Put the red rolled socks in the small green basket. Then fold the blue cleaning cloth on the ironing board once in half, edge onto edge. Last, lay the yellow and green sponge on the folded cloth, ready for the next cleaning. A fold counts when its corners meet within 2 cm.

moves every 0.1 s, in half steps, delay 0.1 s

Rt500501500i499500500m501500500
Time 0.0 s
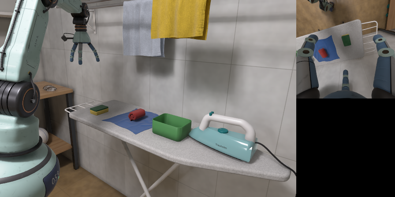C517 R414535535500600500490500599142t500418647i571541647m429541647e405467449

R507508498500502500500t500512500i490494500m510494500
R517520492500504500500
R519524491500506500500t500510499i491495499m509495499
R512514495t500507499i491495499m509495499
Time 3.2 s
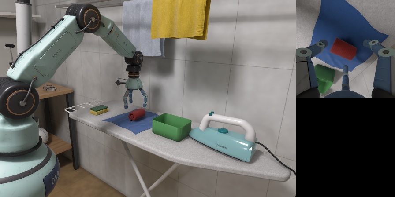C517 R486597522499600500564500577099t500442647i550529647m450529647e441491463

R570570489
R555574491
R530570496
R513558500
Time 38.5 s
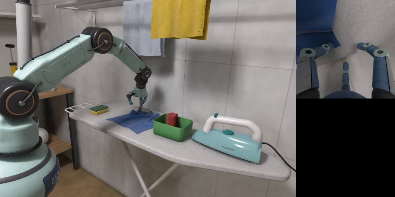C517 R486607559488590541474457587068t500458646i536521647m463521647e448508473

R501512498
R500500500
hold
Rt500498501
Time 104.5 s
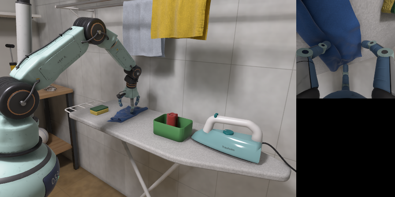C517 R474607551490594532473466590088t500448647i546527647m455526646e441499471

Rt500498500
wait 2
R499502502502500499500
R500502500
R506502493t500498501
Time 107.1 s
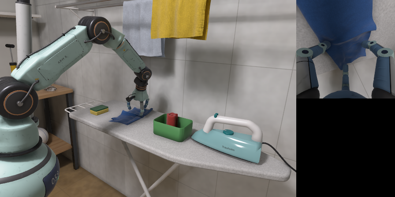C517 R488607539491594533473466590088t500449647i546527647m455526646e448498464

R501466498t500493500
R489442488498498501500t500499500
R471432477491498502500t500503500
R444456456478498504500t500505500
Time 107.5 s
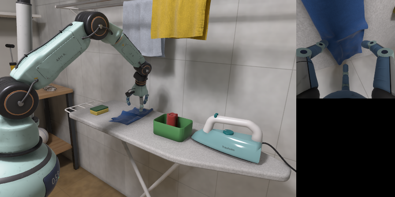C517 R485596536490595530473468591092t500444647i546527647m455526646e444491461

R421486437465498506500
R411502428454496507500
R409504425452494509500
R414504431453496509500
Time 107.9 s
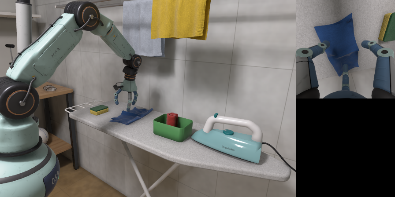C517 R466595521484599501471494596089t500447647i546526647m455526646e436485460

R424504440462498508500
R443504454474498505500
R462504468484498504500
R480502484491498502500
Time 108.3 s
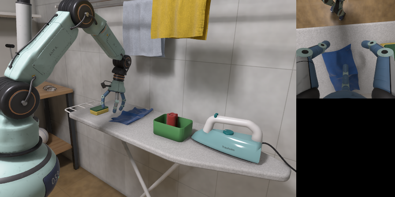C517 R453596510480596481470512595089t500447647i546526647m455526646e432483462

hold
R500500500
R500502500499500502500
R500500500
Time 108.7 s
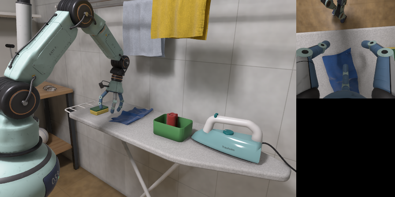C517 R452596510480596480469514594089t500447647i546526647m455526646e432483462

hold
R500502500
R499516498
R497528497
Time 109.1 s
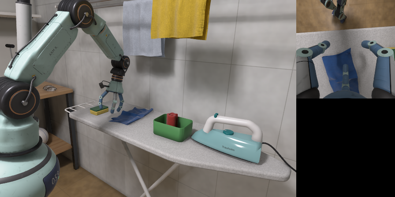C517 R452597509480596479469514594089t500447647i546526647m455526646e432484462

R497532497498502499500
R499532498
R499520498
hold
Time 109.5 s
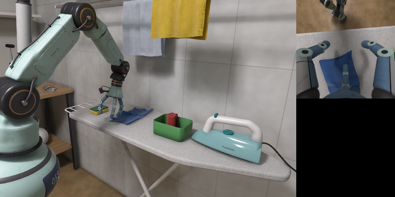C517 R452603509480596479470515594089t500447647i546526647m455526646e433486465

hold
R500500500
R500506500
R500510500
R498510499
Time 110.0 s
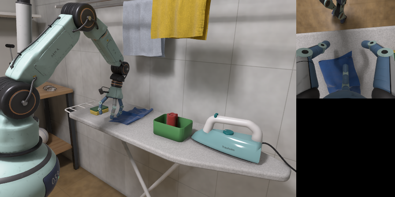C517 R452604509480596479470515594089t500447647i546526647m455526646e433487465

R498510499501498498500
R500512500
R500512500500500500500
R500512500
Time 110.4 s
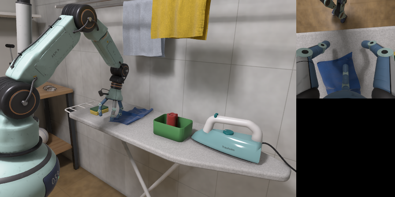C517 R451606509481596479470515594089t500447647i546526647m455526646e434488466

R500512500
R500512500
R500500500
hold
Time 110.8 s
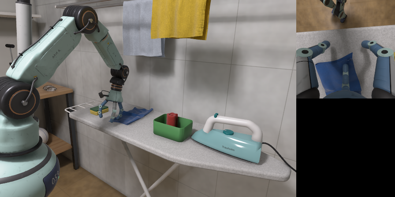C517 R452608509481596479470514594088t500447647i546526647m456525646e434488466

Rm499501501
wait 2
Rm499501500
hold
Rm498501500
R501500498
R496500493499500502500
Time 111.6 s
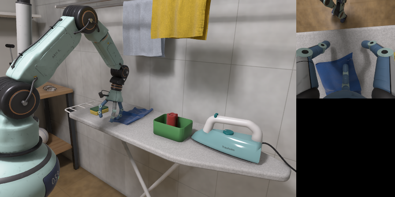C517 R452608509480596479470514594089t500448647i546526647m455526647e434488466

R489502486
R486502483
R486502483
R489496486
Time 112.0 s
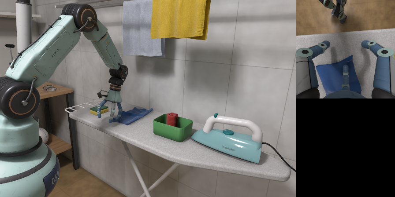C517 R449607506480596479470514594091t500448647i546526647m452528646e433486464

R492488491m502498500
R497482497
R500480500
R500478500m501500500
